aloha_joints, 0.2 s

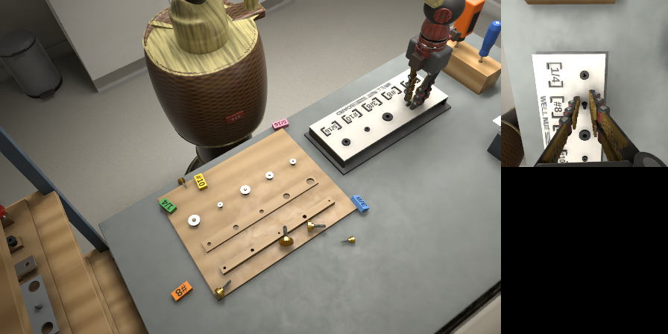R joints -43 33 17 90 -1 40 126, 485 425 65, 0 -1 -100, 99 14 0, 19. Torso joints 256. Base. Camera 1026 -256 891, -55 19 -81, 45 89 -9
[-0.755, 0.576, 0.297, 1.572, -0.012, 0.693, 2.191, 0.15, 0.256, 0.000, 0.000, 0.000]

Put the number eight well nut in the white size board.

[-0.756, 0.578, 0.296, 1.571, -0.012, 0.696, 2.192, 0.08, 0.256, 0.000, 0.000, 0.000]
